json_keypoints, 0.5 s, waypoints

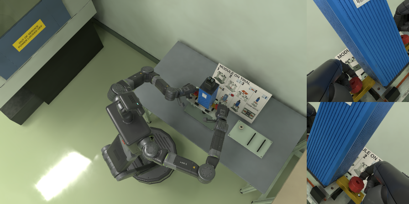R 547 -176 252, 16 32 -93, 72 60 33, 33, tips 15 15 124, 15 84 126, 6 43 74, -10 41 66, -22 39 59. L 478 1 252, 34 -14 -93, -94 0 -34, 34, tips 15 -15 124, 14 -85 125, 6 -44 74, -10 -41 66, -21 -39 60. Base. Camera -1 -596 2026, 11 37 -92, 85 -51 -10
{"right": {"points": [527.2, -214.6, 364.3, 527.8, -192.3, 243.4, 566.1, -160.3, 261.2], "thumb": [15.0, 15.4, 124.0], "index": [14.8, 83.8, 125.5], "middle": [6.4, 43.1, 74.0], "ring": [-9.9, 40.7, 65.6], "little": [-21.7, 39.5, 59.1]}, "left": {"points": [437.5, 16.8, 363.7, 452.5, 0.5, 242.7, 503.2, 0.6, 261.0], "thumb": [15.5, -15.4, 124.0], "index": [14.5, -85.1, 125.2], "middle": [6.4, -43.5, 74.3], "ring": [-9.8, -40.6, 66.0], "little": [-21.5, -39.0, 59.5]}, "base": [0.0, 0.0, 0.000]}

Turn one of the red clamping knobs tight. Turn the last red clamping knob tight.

{"right": {"points": [503.8, -234.9, 365.8, 505.6, -211.8, 245.4, 542.1, -181.5, 262.3], "index": [14.3, 77.7, 125.4], "middle": [6.4, 43.2, 73.3], "ring": [-10.0, 41.0, 65.5], "little": [-21.5, 39.5, 58.7]}, "left": {"points": [406.7, 13.3, 364.4, 423.9, -2.9, 244.2, 470.8, -3.1, 261.2], "thumb": [15.5, -15.3, 124.0], "index": [16.3, -76.0, 125.4], "middle": [6.4, -43.4, 73.6], "ring": [-9.8, -40.7, 65.7], "little": [-21.5, -39.0, 59.4]}, "base": [0.1, -0.3, 0.000]}
